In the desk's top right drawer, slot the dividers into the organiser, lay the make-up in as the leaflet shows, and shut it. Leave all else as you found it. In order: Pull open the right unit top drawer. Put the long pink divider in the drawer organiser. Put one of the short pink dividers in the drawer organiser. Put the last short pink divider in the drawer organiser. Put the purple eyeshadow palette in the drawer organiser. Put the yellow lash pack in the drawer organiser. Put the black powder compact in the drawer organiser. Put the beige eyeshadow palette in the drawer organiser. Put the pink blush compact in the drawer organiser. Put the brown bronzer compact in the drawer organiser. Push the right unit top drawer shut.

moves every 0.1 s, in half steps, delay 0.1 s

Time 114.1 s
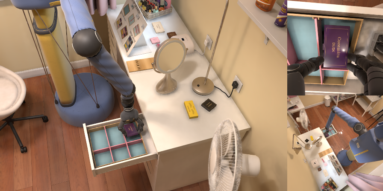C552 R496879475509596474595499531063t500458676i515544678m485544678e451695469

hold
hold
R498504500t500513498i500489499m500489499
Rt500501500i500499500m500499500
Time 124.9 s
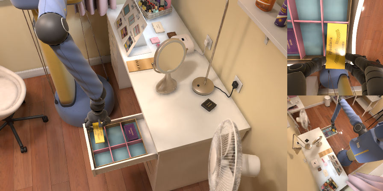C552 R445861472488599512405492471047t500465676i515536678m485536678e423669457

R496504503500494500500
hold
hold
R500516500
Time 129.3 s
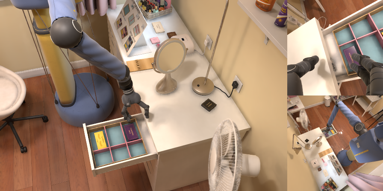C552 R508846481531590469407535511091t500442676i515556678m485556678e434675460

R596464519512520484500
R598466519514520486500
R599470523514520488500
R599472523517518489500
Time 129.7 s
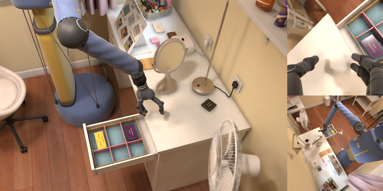C552 R530839485536589472414543528091t500442676i515556678m485556678e440677462

R599476525521518491500e541510514
R599480527523518490500e545512517
R602482528525516492500e546518519
R597486527528514496500e548518521
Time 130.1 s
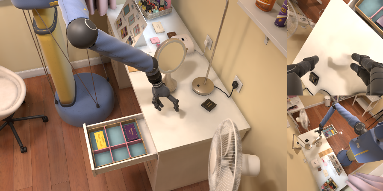C552 R553835491539590482423543547091t500442676i515556678m485556678e448679465

R598488529530514495500
R602486528532514497500
R602486528534512499500
R601484526536512498500
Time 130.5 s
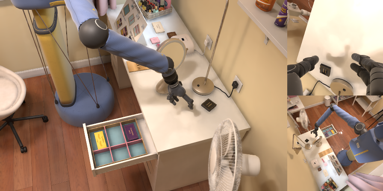C552 R575833497539592499429531564091t500442676i515556678m485556678e458683469

R599486525538510500500
R601486524542510499500e566534544
R597496525542510499500
R589512524543512501500
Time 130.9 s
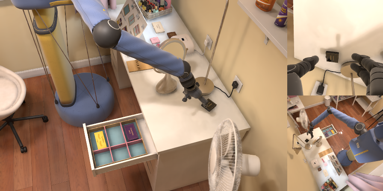C552 R598831503540589523435509575091t500442676i515556678m485556678e471689477

R568528519535512501500
R541534514522510498500
R515528508512508496500
hold
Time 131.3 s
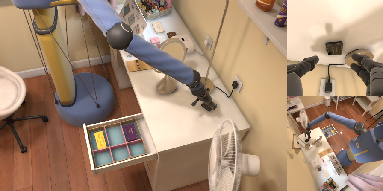C552 R611838507541582540441490580091t500442676i515556678m485556678e482701488

R494498501
hold
hold
hold
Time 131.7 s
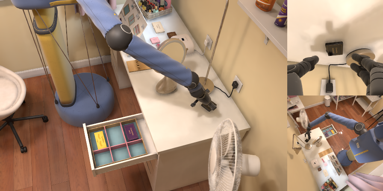C552 R611838507542581540442491581091t500442676i515556678m485556678e482703489

R505516507t500504500i500496500m500496500
R512536510t500505500
R515546516t500503500i500497500m500497500
R514546514t500507500i500495500m500495500
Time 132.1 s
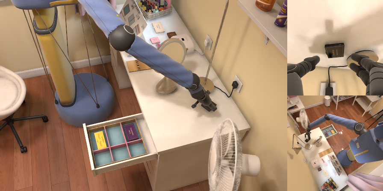C552 R613844509542581540441490580085t500446676i515553678m485553678e485706492

R508542511t500500501i500499500m500499500
R503534506t500499500
R498524502i500502500
R497520505m500501500
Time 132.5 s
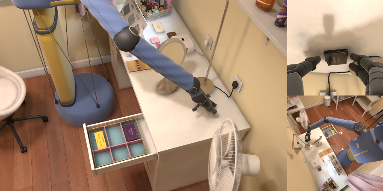C552 R616854510542581540441490581082t500447677i515551678m485551678e489714500

R496510501
R494508503500500502500
hold
R496508503
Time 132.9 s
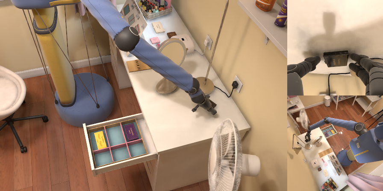C552 R616855510543581540442492581082t500447676i515552678m485552678e490716502

Rt500498501
Rt500504501i500496500m500496500
R494504503t500512500i500488500m500488500
R494502503t500512500m500488500
R495502505i500488500m500495500
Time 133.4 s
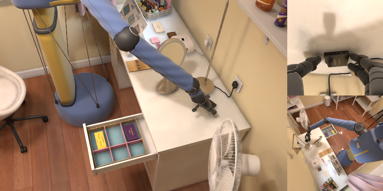C552 R616855510543581539442492581073t500452677i515550678m485545678e490716502

Rt500505500i500495500m500496500
Ri500495500
Rt500508499i500494500m500494499
R494498503t500517497i500487499m500488498
R490476500499508506500t500523494i500481497m500484496
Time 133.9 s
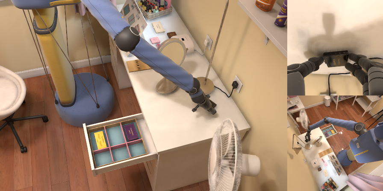C552 R616855510542581540442491581062t500458676i515547678m485539678e490716502

R483450497497516509500
R467426485491524509500t500521495i500474496m500489498
R446416476487530510500i500472495e446428426
R432416468483532507500i500471495
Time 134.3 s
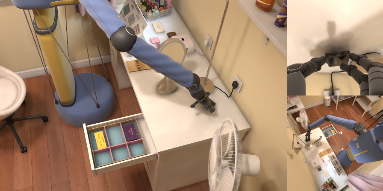C552 R612847508542585533452490587049t500464675i515549678m485523674e484708492

R424428466479532505500
R417440463478532503500
R415450461480534501500
R409460460484536501500
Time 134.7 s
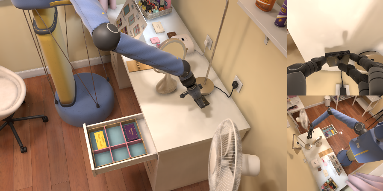C552 R596831500544589509475503597047t500465676i515549678m485519674e467692476

R404466459486538500500
R402478459490538500500
R400488459494538499500
R400498457496540499500e458478480
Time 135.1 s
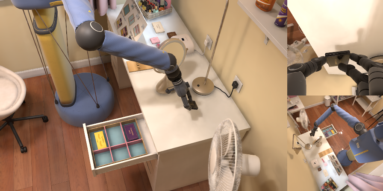C552 R576825490544589487503513599047t500465676i515549678m485519674e453684467

R402506459500540498500e463480484
R402514459502538498500e465482485
R400518457504536497500
R404520457505536495500
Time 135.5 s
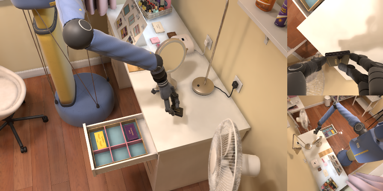C552 R554826480539588473533514594047t500465676i515549678m485519674e443679463

R404524457508536497500
R405528452510534496500
R408530454512532496500
R407532452514534498500
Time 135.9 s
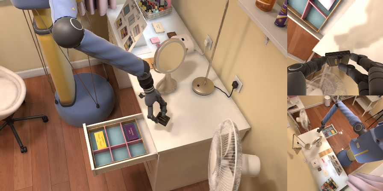C552 R534832470534589469557507582047t500465676i515549678m485519674e435675460

R412534453516534499500
R409534450520534501500
R409532452523532502500
R409530450523530506500
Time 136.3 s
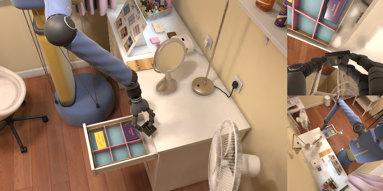C552 R514841459527592472576497565047t500465676i515549678m485519674e429671458

R409530448526530510500
R409530450529532514500
R413532451527532516500
R422544454525534516500
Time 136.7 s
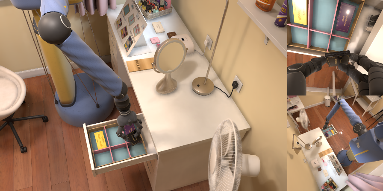C552 R494849448516598485589492544047t500465676i515549678m485519674e425668458

R433554464521534517500
R458552478510528515500
R478544489504522510500
R492524499
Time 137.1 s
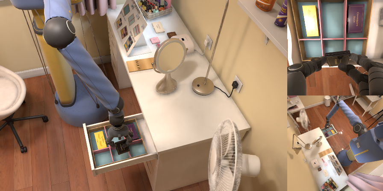C552 R480860440502600498598499520047t500465676i515549678m485519674e429675459

R496506501498504500500
hold
hold
R494514501498500500500e517524507
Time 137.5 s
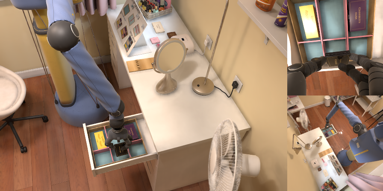C552 R479864440500600498599500515047t500465676i515549678m485519674e431679459

R490534502496500499500e528534512
R492546501e527546514
R490548502496500499500
R486542502496502499500
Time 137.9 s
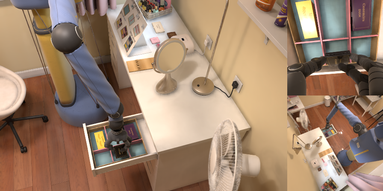C552 R478871440501600497599500515047t500465676i515550678m485519674e434683461

R492532503
R496522501498500498500
R498514502
R498506502
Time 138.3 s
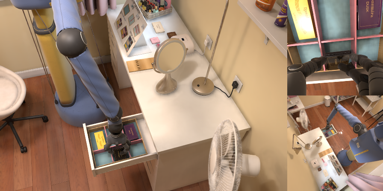C552 R477879439501600495599500514047t500465676i515549678m485519674e437690463

hold
hold
Rt500509498i500485498
Rt500500501i500499500
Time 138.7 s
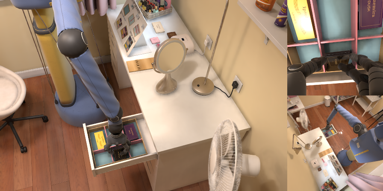C552 R477880440501600494599500514047t500465676i515550678m485519674e437691463

Rt500498500i500501500m500502500
Rt500497500i500502500m500503500
Rt500496500i500502500m500505500
Rt500489501i500507500m500514502
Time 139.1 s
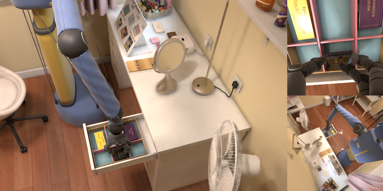C552 R477880440501600494599500514050t500464675i515553678m485521674e437691463

Rt500484501i500509500m500523503
Rt500482501i500509500m500521503
Rt500489501i500509500m500514502
Rt500499500i500509499m500507501
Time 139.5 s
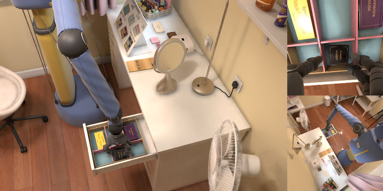C552 R477880439501600494599500514076t500450676i515556678m485541677e437691463

Rt500503500i500510499
Rt500504500m500502500
Ri500509499
hold
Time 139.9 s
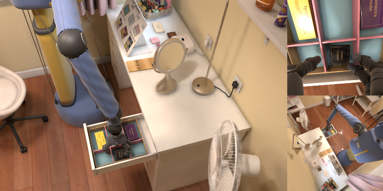C552 R476881439502600495599499514082t500449676i515560678m485547678e437691463

hold
Ri500507500
R500494502t500494500i500513500m500507500
R502478510498490500500t500489500i500520499m500511500
